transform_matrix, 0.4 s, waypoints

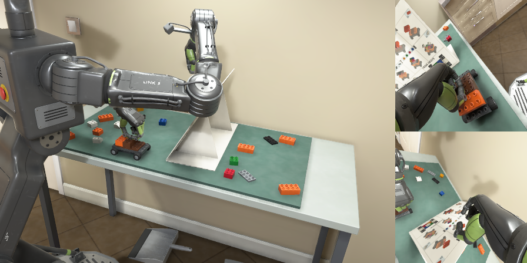R 502 -167 335, 0 -1 -100, 59 81 0, 11, tips 17 28 106, 18 65 107, 7 43 74, -10 40 66, -21 39 60. L 340 -25 66, -1 0 -100, -40 92 0, 0, tips 18 -38 104, 20 -50 104, 7 -44 71, -10 -40 63, -21 -39 56. Base. Camera -326 -979 693, 65 61 -45, 69 -72 4
right matrix: -0.807 0.591 0.002 0.502 0.591 0.807 -0.006 -0.167 -0.005 -0.003 -1.000 0.335; gripper: 0.011; thumb: 0.017 0.028 0.106; index: 0.018 0.065 0.107; middle: 0.007 0.043 0.074; ring: -0.010 0.040 0.066; little: -0.021 0.039 0.060
left matrix: -0.919 -0.395 -0.005 0.340 -0.395 0.919 0.003 -0.025 0.004 0.004 -1.000 0.066; gripper: 0.000; thumb: 0.018 -0.038 0.104; index: 0.020 -0.050 0.104; middle: 0.007 -0.044 0.071; ring: -0.010 -0.040 0.063; little: -0.021 -0.039 0.056
base: 0.000 0.000 0.000

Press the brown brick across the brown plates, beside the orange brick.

right matrix: -0.808 0.589 0.005 0.501 0.589 0.808 -0.008 -0.167 -0.009 -0.003 -1.000 0.335; thumb: 0.017 0.029 0.106; ring: -0.010 0.039 0.065
left matrix: -0.919 -0.395 -0.006 0.339 -0.395 0.919 -0.002 -0.024 0.007 0.000 -1.000 0.067; thumb: 0.018 -0.045 0.103; index: 0.020 -0.046 0.104; middle: 0.007 -0.044 0.066; ring: -0.010 -0.041 0.060; little: -0.021 -0.040 0.053
